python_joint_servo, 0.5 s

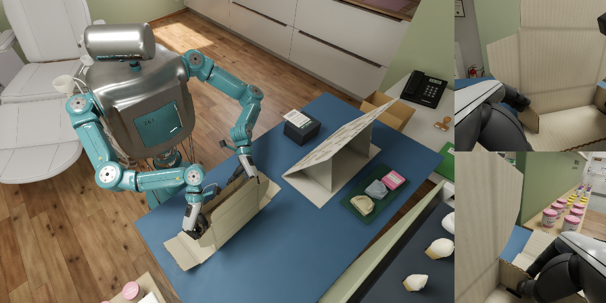R joints 81 9 -76 71 23 -99 142, 672 -108 36, 52 14 -84, 22 -97 -3, 0, tips 16 40 124, 17 51 126, 6 45 63. L joints 57 38 -54 105 33 -49 82, 609 90 54, 22 -65 -73, -97 -18 -14, 96, tips 15 13 123, 22 -106 124, 4 -106 125. Torso joints 257. Base. Camera 1011 -198 898, -54 33 -77, 58 81 -6
right.servo_j([1.419, 0.159, -1.329, 1.233, 0.399, -1.733, 2.471])
right.gripper.move(0.000)
right.move_thumb(0.016, 0.040, 0.124)
right.move_index(0.017, 0.051, 0.126)
right.move_middle(0.006, 0.045, 0.063)
left.servo_j([1.004, 0.671, -0.938, 1.826, 0.569, -0.851, 1.433])
left.gripper.move(0.096)
left.move_thumb(0.015, 0.013, 0.123)
left.move_index(0.022, -0.106, 0.124)
left.move_middle(0.004, -0.106, 0.125)
torso.move(0.257)
base.move(0.000, 0.000, 0.000)

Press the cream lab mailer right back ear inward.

right.servo_j([1.412, 0.156, -1.333, 1.218, 0.405, -1.724, 2.465])
right.move_thumb(0.016, 0.037, 0.124)
right.move_index(0.016, 0.055, 0.126)
left.servo_j([1.009, 0.663, -0.949, 1.805, 0.595, -0.864, 1.425])
left.gripper.move(0.085)
left.move_thumb(0.015, 0.012, 0.123)
left.move_index(0.015, -0.090, 0.127)
torso.move(0.256)
